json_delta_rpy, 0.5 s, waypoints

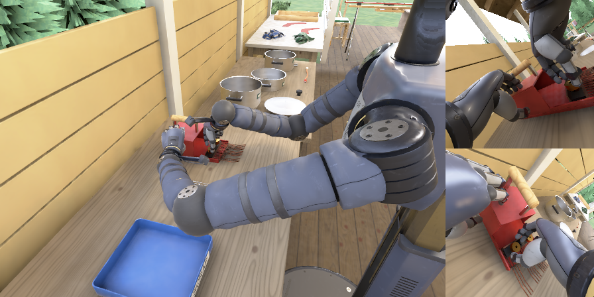R 555 -118 49, 2 -2 -100, 67 -75 3, 33, tips 15 23 124, 24 71 126, 6 71 126, -10 40 66, -22 40 59. L 651 -67 67, 35 -63 -69, -32 61 -72, 48, tips 15 -15 124, 21 -78 125, 4 -79 125, -12 -79 122, -28 -81 109. Base. Camera 157 630 628, 35 -74 -57, -91 -42 0

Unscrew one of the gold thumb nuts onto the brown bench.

{"right": {"position": {"x": 0.5, "y": -0.1, "z": -6.4}, "rotation": {"roll": 0.0, "pitch": 0.3, "yaw": 0.4}, "grip": 0.24, "thumb": {"thumb_x": 0.0, "thumb_y": 5.0, "thumb_z": 0.0}, "index": {"index_x": 0.0, "index_y": -6.0, "index_z": 0.0}, "middle": {"middle_x": 0.0, "middle_y": -5.0, "middle_z": 0.0}, "ring": {"ring_x": 0.0, "ring_y": -0.1, "ring_z": 0.0}, "little": {"little_x": 0.3, "little_y": 0.0, "little_z": -0.3}}, "left": {"position": {"x": -0.8, "y": 1.3, "z": -15.4}, "rotation": {"roll": 1.6, "pitch": 1.4, "yaw": 0.2}, "grip": 0.35, "thumb": {"thumb_x": 0.1, "thumb_y": 0.5, "thumb_z": 0.2}, "index": {"index_x": 0.0, "index_y": 1.0, "index_z": 1.0}, "middle": {"middle_x": 1.1, "middle_y": 21.4, "middle_z": -5.8}, "ring": {"ring_x": -0.1, "ring_y": -0.7, "ring_z": -0.1}, "little": {"little_x": 0.0, "little_y": -0.2, "little_z": 0.0}}, "base": {"forward": -0.2, "left": 0.0, "turn_left": 0.0}}
